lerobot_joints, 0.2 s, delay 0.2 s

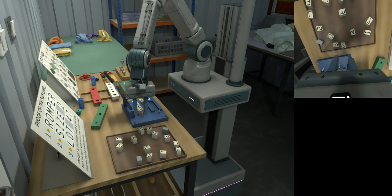R joints -5 33 30 109 -23 43 -33, 480 230 96, 0 0 -100, 99 -16 0, 29. Torso joints 479. Base. Camera 760 981 569, -34 -82 -46, -92 39 -1
{"j1.pos": -5.1, "j2.pos": 33.2, "j3.pos": 30.1, "j4.pos": 109.4, "j5.pos": -23.2, "j6.pos": 43.4, "j7.pos": -32.6, "grip.pos": 26, "t1.pos": 479.0, "forward.pos": 0.0, "left.pos": 0.0, "turn_left.pos": 0.0}

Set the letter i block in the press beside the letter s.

{"j1.pos": -12.6, "j2.pos": 45.8, "j3.pos": 24.6, "j4.pos": 86.9, "j5.pos": -22.6, "j6.pos": 51.7, "j7.pos": -23.8, "grip.pos": 26, "t1.pos": 478.9, "forward.pos": 0.0, "left.pos": 0.0, "turn_left.pos": 0.0}
